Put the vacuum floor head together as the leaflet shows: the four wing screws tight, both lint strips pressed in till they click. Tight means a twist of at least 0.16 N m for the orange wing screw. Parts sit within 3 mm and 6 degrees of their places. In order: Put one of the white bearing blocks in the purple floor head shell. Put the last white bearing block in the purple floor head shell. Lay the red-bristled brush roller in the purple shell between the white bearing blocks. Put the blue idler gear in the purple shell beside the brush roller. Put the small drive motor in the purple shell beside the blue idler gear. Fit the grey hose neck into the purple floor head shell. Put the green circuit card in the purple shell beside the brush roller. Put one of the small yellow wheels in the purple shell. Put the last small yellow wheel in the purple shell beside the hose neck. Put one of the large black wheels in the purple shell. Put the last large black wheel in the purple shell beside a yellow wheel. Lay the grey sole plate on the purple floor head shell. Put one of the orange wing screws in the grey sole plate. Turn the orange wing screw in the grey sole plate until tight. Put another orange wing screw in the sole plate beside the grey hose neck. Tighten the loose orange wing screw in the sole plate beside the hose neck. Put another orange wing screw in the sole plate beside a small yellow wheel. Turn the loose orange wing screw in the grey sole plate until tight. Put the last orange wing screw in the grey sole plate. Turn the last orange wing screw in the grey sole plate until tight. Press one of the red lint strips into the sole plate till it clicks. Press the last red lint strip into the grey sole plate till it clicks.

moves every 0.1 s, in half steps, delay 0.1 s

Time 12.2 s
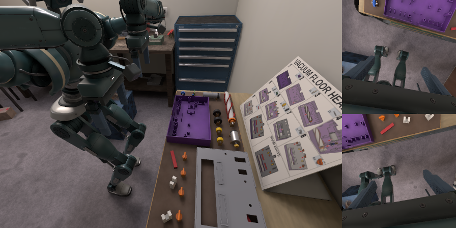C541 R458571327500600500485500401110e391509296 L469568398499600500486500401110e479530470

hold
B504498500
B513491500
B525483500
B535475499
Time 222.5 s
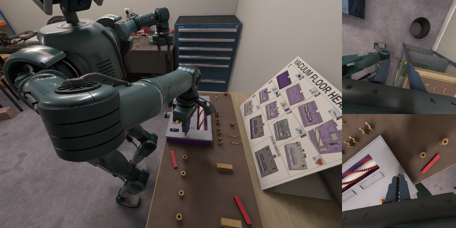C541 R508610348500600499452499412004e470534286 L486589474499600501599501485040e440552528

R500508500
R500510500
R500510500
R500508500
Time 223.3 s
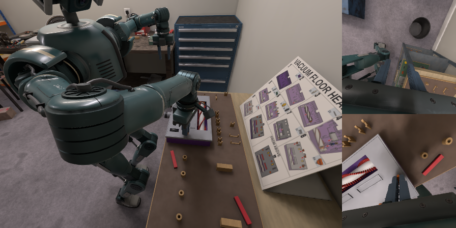C541 R508613348500600499452499412004e471535287 L486589474499600501599501485040e440552528

hold
R500500500500550498500
R500500500500600498500
R500500500500622498500e500490502
R500500500500622498500
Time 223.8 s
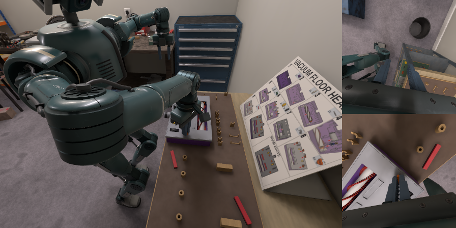C541 R508613348500600499418500443004e471535287 L486589474499600501599501485040e440552528

R500500500500622498500
R500500500500622498500e501492504
R500500500500620498500
R500500500500624498500e501486506
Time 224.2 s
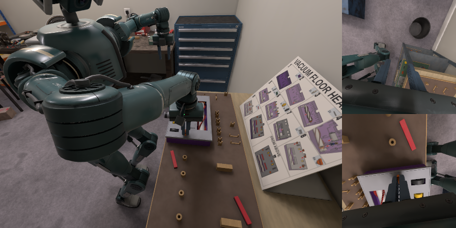C541 R507613348501600499404501529004e471533287 L486589474499600501599501485040e440552528

R500500500500622498500
R502500500502622498500
R502500502502624498500
R502500500500624498500e501490504
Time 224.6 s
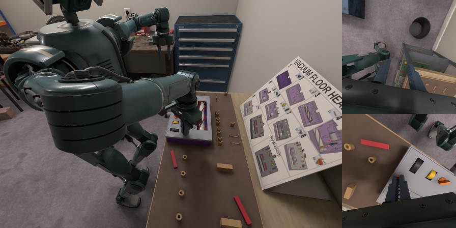C541 R507613348500600499463501593004e471532288 L486589474499600501599501485040e440552528

R502500500500622498500
R502500500500606498524
R502500500500522498500e500494502
R502500500500432500500
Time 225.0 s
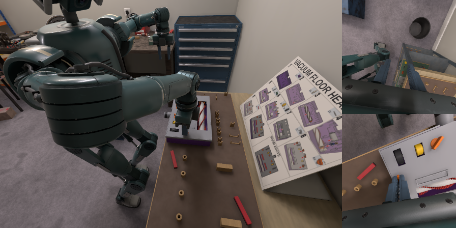C541 R507613348501600499538500592012e471530289 L486589474499600501599501485040e440552528

R500500500500386500500
R500500498500380500500e499510496
R500498500498378500500
R500498500498376500500
